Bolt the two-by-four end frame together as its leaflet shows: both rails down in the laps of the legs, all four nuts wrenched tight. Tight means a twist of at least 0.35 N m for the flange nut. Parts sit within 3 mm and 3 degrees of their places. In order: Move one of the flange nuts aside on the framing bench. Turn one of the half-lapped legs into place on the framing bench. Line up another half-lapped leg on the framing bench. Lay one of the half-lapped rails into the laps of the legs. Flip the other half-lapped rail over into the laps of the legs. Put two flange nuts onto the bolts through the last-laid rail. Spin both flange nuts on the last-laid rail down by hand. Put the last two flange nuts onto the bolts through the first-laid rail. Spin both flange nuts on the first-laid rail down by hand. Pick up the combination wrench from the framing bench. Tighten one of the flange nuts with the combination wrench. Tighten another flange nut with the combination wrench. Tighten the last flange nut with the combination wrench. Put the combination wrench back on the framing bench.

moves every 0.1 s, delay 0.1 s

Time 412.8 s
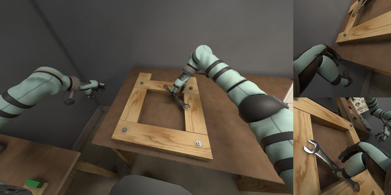C547 R540597340500600500412500453028t513519604i518560605m503560605e579560284 L437589334499598519431513428019t514483590i514438592m505464563e371565258

R501500498
R501502498
R500505499
R500508499500499500500
R500509498
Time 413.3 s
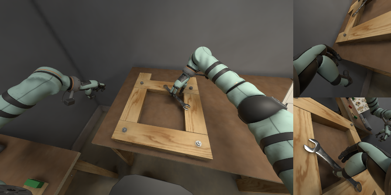C547 R540599340500600500412500453028t513519604i518560605m503560605e579561284 L437589334499598519432513428019t514483590i514438592m505464563e371565258

R501508498
R501506498
R500503498
R500501498
hold
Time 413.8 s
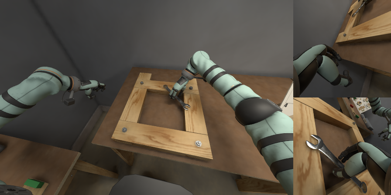C547 R540603340500600500412500452028t513519604i518560605m503560605e578563284 L437589334499598519432513428019t514483590i514438592m505464563e371565258

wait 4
R502498498
hold
hold
hold
Rt500505500i500495500m500495500
hold
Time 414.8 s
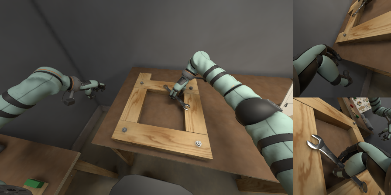C547 R540603340500600500412500452028t513519604i518560605m503560605e579564284 L437589334499598519432513428019t514483590i514438592m505464563e371565258

Ri500495500m500495500
Rt500504500i500495500m500495500
Rt500503500i500495500m500495500
Rt500503500i500495500m500494500
Rt500502499i500498499m500499499
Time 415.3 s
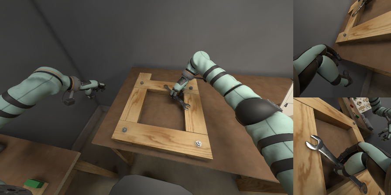C547 R540603340500600500412500452016t513524604i518553606m503553606e579564284 L437589334499598519432513428019t514483590i514438592m505464563e371565258

R501499498t501508497i499496498m500498498
Rt501514496i499493497m500497498
hold
hold
Rm501496498
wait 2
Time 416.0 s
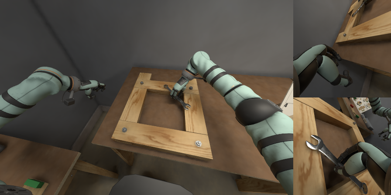C547 R540603340500600500412500452013t513526604i517552605m503552605e579564284 L437589334499598519432513428019t514483590i514438592m505464563e371565258

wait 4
R500497498
R500495498
R501492498
R501490498
R501487498
R501484498
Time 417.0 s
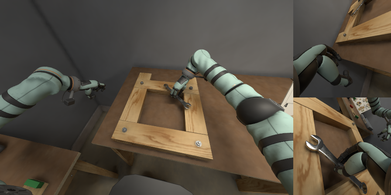C547 R540601340500600500412500452013t513526604i517552605m504552605e579563284 L437589334499598519432513428019t514483590i514438592m505464563e371565258

R501482498
R501482498
R501486498
R500490499
R500494499
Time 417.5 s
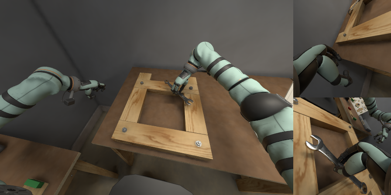C547 R540593340500600500412500452013t513526604i517552605m504552605e580558285 L437589334499598519432513428019t514483590i514438592m505464563e371565258

R501497498
hold
hold
hold
Lt500502503i500497504m500500503
Lt500509510i500489511m499498517
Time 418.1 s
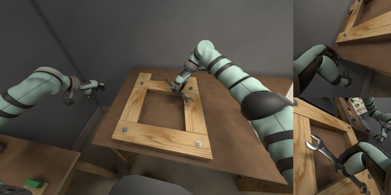C547 R540592340500600500412500452013t513526604i517552605m504552605e579558285 L437589334499598519432513428019t514483590i514438592m505464563e371565258

Lt502519513i501479512m498481535
Lt500524509i503478507m498454537
Li504486502m499455525
Lt498509500m500465508
Lt498504499i502498500m500483500
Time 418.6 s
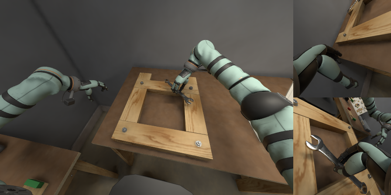C547 R540592340500600500412500452013t513526604i517552605m504552605e579558285 L437589334499598519432513428074t514507604i516412604m503427605e371565258

hold
Lt500501500
Lt500493501i500502501m500503500
R502497499500502500500 L505497499t500490501i500505501m500505500
R505496500500505501500 L512496500501500499500m500505500
